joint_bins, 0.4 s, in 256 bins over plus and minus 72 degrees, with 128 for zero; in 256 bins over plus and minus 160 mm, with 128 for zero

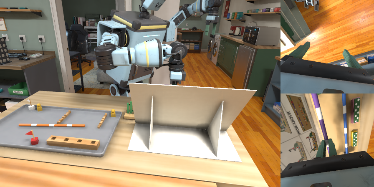R joints 97 48 -76 97 83 -97 12, 508 -275 999, 0 0 -100, -58 81 0, 11. L joints 19 119 18 109 124 -97 26, 347 430 1230, 0 0 -100, 0 100 0, 110. Torso joints 473. Base. Camera 918 -953 1339, -62 68 -40, 73 68 1

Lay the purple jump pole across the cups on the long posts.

128 128 128 127 128 128 128 1 128 128 128 128 128 128 128 255 128 128 128 128
